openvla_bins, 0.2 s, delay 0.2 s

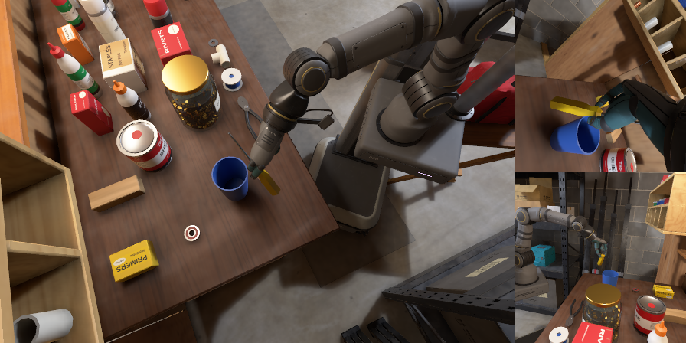R 3 -8 569, -17 37 91, -53 75 -40, 9, tips 13 25 104, 14 56 105, 5 38 53. Camera 743, -4 -36 -93

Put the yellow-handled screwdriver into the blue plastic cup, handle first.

110 118 131 128 120 145 0 128 128 128 128 128 128 128 128 128
